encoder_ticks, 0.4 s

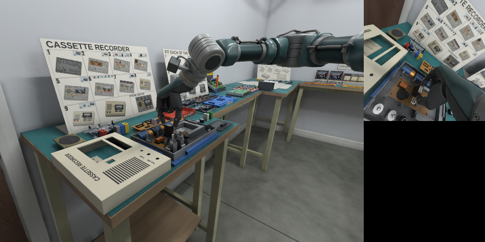R joints 92 45 -95 115 55 -72 72, 548 -78 68, 0 1 -100, 100 8 0, 20, tips 15 22 125, 16 71 126, 6 43 74, -10 40 66, -21 39 59. Torso joints 555. Base. Camera 180 279 253, 62 -70 -34, -74 -67 3
3099,2563,969,3356,2679,1228,2863,20,15,22,125,16,71,126,6,43,74,-10,40,66,-21,39,59,555,0,0,2048

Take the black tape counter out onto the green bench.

3081,2562,963,3354,2657,1238,2871,20,15,22,125,16,71,126,6,44,74,-10,40,66,-21,39,59,555,0,0,2048
